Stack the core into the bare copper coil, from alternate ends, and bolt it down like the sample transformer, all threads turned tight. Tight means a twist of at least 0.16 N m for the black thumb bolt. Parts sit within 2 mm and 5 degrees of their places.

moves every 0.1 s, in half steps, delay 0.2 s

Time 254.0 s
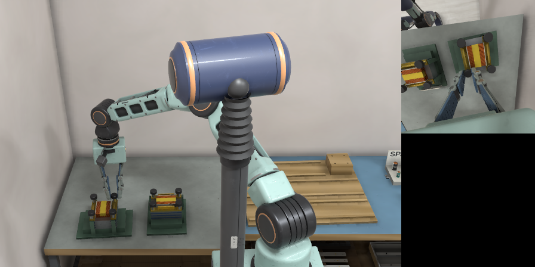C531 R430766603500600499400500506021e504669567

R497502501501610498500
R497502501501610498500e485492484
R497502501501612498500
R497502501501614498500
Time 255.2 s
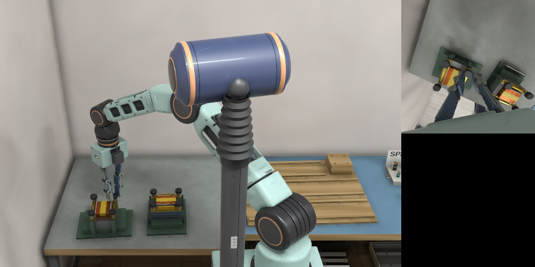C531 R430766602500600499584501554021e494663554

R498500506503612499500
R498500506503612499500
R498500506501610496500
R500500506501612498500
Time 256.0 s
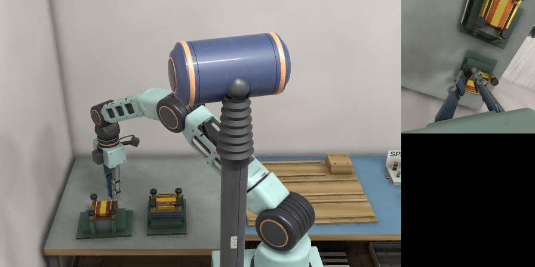C531 R430767602499600499545499411021e486663545

R500500506501610498500
R500500504501610498500
R500498504503610499500
R500498504503574499500
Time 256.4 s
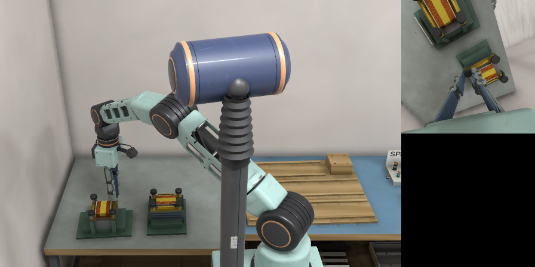C531 R430767602500600499463499407021e482665541

R500498504503530499500
hold
hold
R500498504501500498510
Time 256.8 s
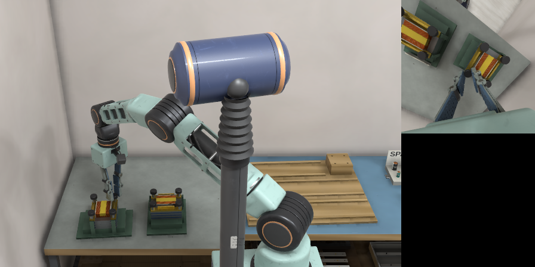C531 R430767602500600499435499424021e481665539

R500498504501500498508
R500498504502500501500
hold
R498500499500496500500
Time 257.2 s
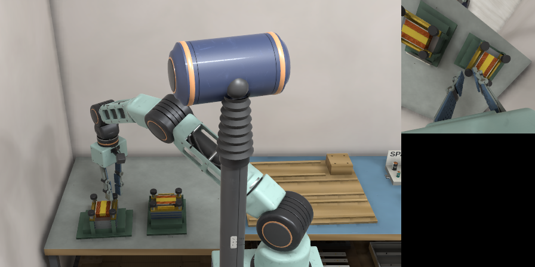C531 R430766603500600499435499424029e481665539

R498500499500462500500
R500502500500418500500
R502500501500396500500
R500500500499390502500
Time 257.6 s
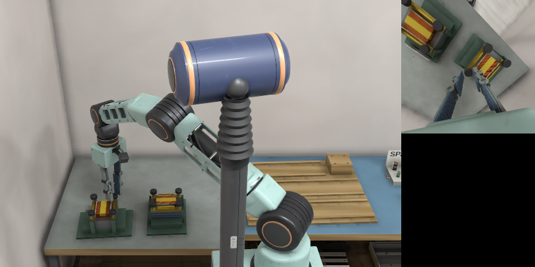C531 R430767603500600499461499408029e482665540

R500500500499390502500
R501500498499390502500
R500500500500390500500
R500500500500392500500
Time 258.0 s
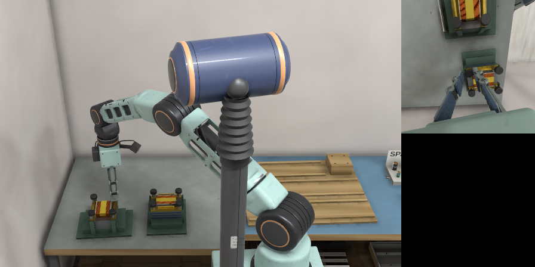C531 R430767603500600499542499409029e486663545

R500500500499390502500
R500500500499390502500
R500500500499390502500
R500500500499390502500
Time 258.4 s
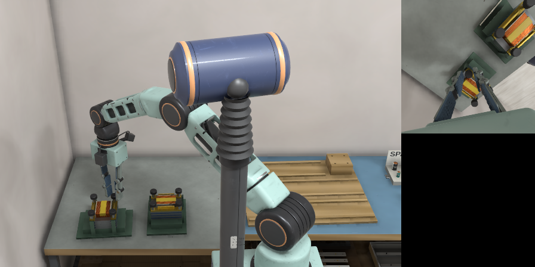C531 R430767603500600500596500471029e490663549

R500500500500390500500
R500500500500390500500
R498500499499390502500
R500500500499392502500
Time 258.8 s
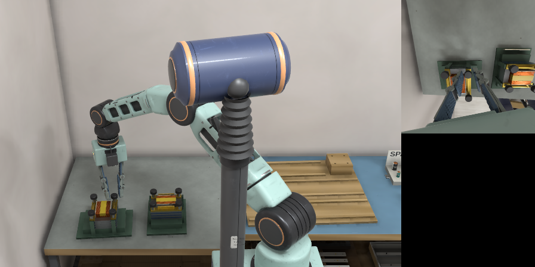C531 R430767603500600500586500551029e494663553

R501500498500392500500
R501500498500390500500
R500500500499390502500
R502502501499392502500
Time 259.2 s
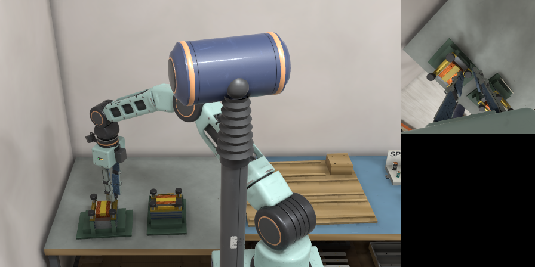C531 R430766603500600500519500598029e497664558

R500502500500390500500
R498500499500390500500
R498500499499390502500
R502500501499390502500
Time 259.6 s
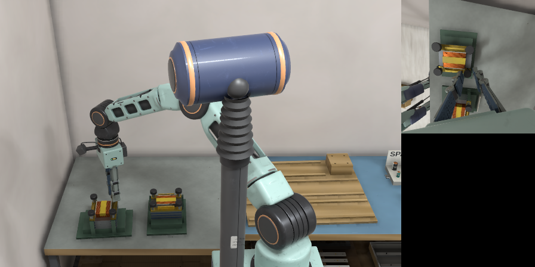C531 R430767603500600500440500580029e501666562

R500500500499390502500
R498500499499390502500
R500500500499392502500
R501500498500390500500
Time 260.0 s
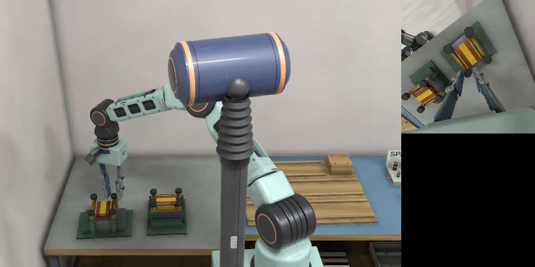C531 R430766603500600499400500509029e504669566

R500500500501390503500
R500502500499394502483
R502500501500428500500
R498500499500472500500
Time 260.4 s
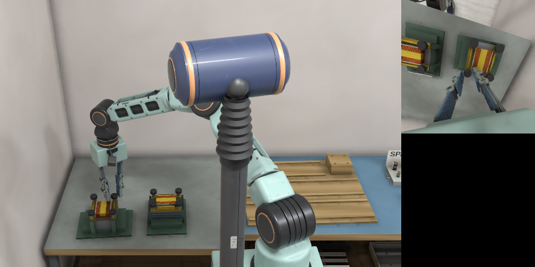C531 R430767603500600499426500433029e507672570

hold
hold
hold
R500500500500504500500
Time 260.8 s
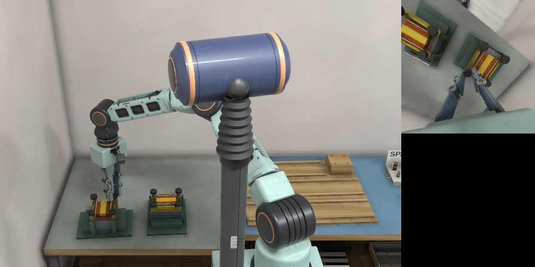C531 R430767603500600500435500424021e507672570

R500500500500538500500
R500500500500582500500e495490492
R500500500501604498500
R501502498501608498500
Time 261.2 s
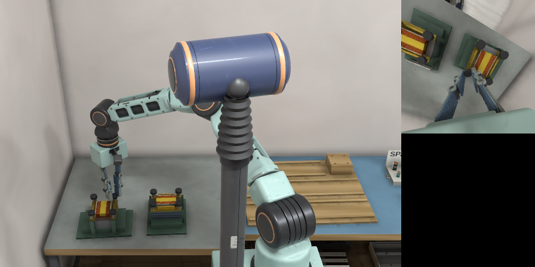C531 R430767603500600500415499448021e506671570

R498502499501610498500
R498502499499610497500
R498502499499608497500
R498502499501608498500
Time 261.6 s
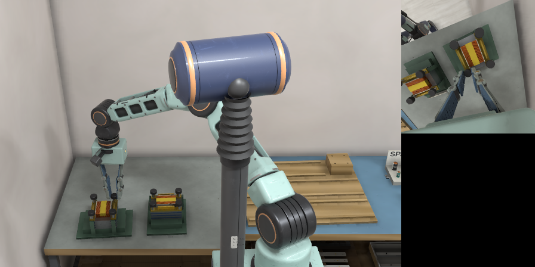C531 R430767603500600499404500528021e504668566

R496502499501610498500
R496502500501610498500
R496502500501610498500
R496502500501612498500
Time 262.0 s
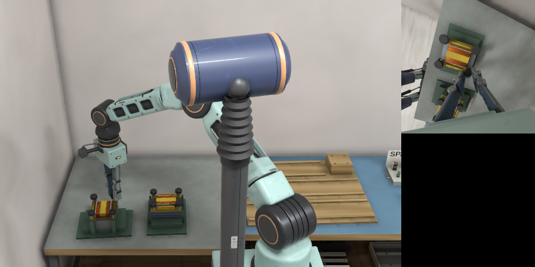C531 R431767603500600499455500590021e500665561

R495502502500610500500
R495502502500610500500
R494502504501610498500
R494500504503610499500
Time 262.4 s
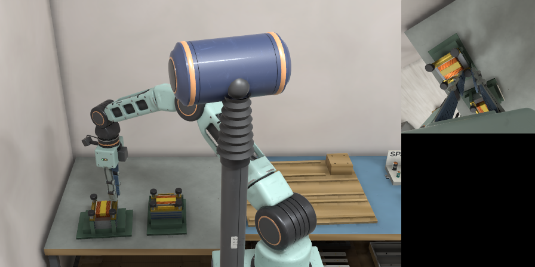C531 R431767602500600499537501593021e497664557

R496500505503608499500
R495500507503610499500e490498486
R497500507503612499500e487498484
R497500507503612499500
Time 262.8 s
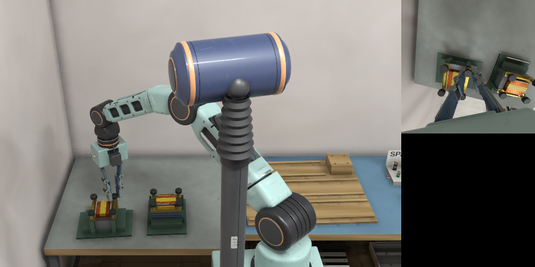C531 R430767602500600498594500535021e493663553

R497500507503610499500
R499500508503610499500
R499500508503610497500
R500500506503610497500
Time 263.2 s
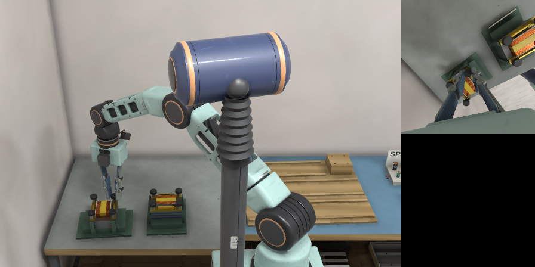C531 R430767602499600498588500453021e490663549

R502500507503610497500
R502500507503610499500
R502500507501610498500
R502500507501610496500
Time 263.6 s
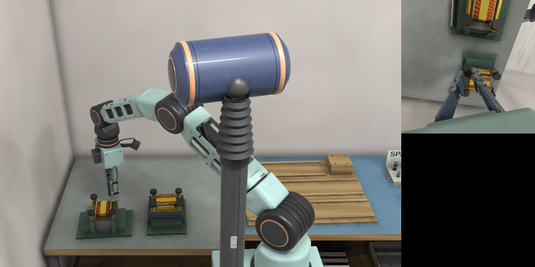C531 R430767602499600499524499403021e486663544

R502500505501610496500
R502498505503606499500
R502498505503572499500
R500498504501528498500
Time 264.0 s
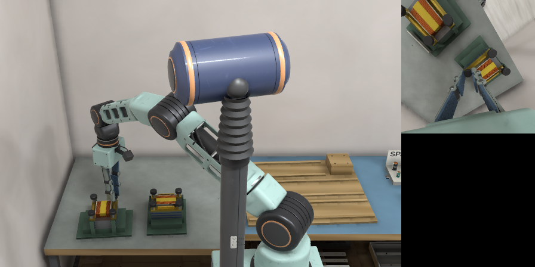C531 R430767602499600499445499416021e482665540

R501498503501506498500
hold
R501498503503500499510
R501498503503500499508
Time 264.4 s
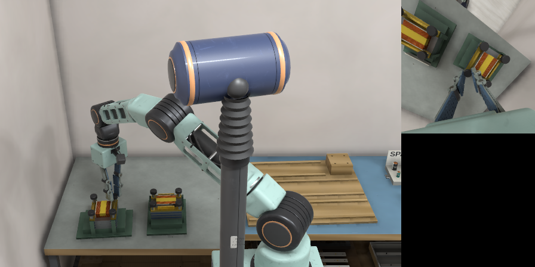C531 R430767602500600499435499424021e481665539

hold
R500502500500498500500
R500502500500496500500
R500500500500462500500
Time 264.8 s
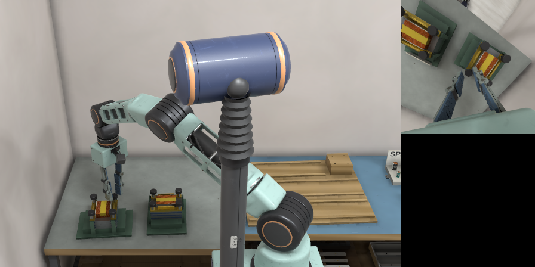C531 R430767603500600500435500424029e481665539

R500500500500418500500
R500500500500396500500
R500500500500390500500
R500500500500390500500
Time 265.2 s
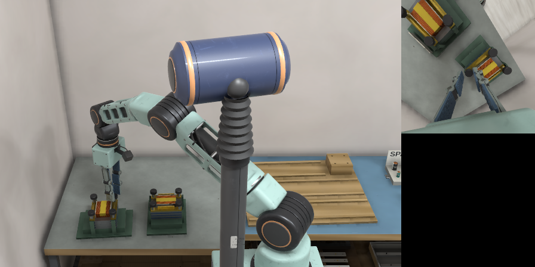C531 R430767603500600500481500402029e483664541

R501500498499392502500
R501500498499392502500
R502500501500390500500
R500500500500388500500
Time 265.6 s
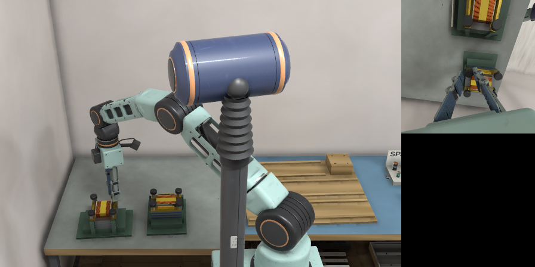C531 R430767603500600500559500420029e487663546

R500500500498390499500
R500500500498392499500
R500500500499392502500
R500500500499390502500
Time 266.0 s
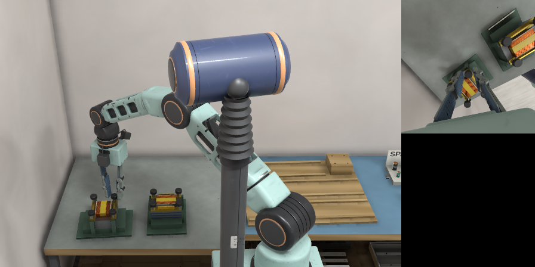C531 R430767603500600500600500491029e491663550

R500500500500390500500
R500502500500390500500
R500500500500390500500
R500498500500390500500
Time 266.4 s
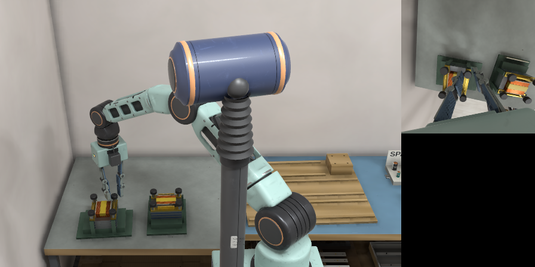C531 R430767603500600500574500568029e495663555

R498500499497390501500
R500500500497390501500
R500502500500390500500
R501500498500390500500
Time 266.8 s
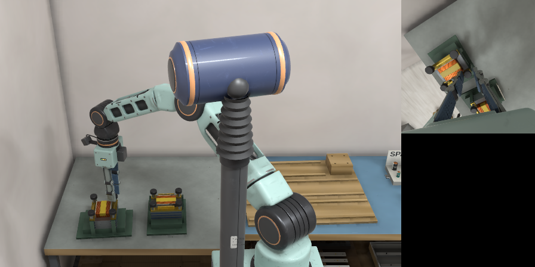C531 R430767603500600500498500600029e499665559

R501500498500390500500
R500500500499390502500
R500502500499390502500
R500500500500390500500
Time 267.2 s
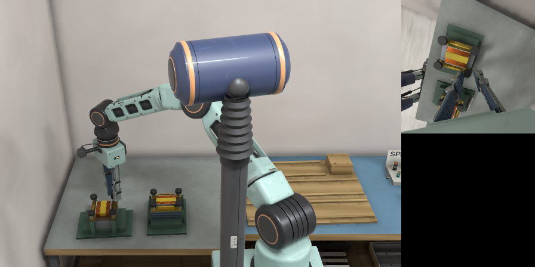C531 R430767603500600500425500566029e502667563

R500500500500390500500
R500500500499390502500
R500500500499390502500
R500500500500390500500
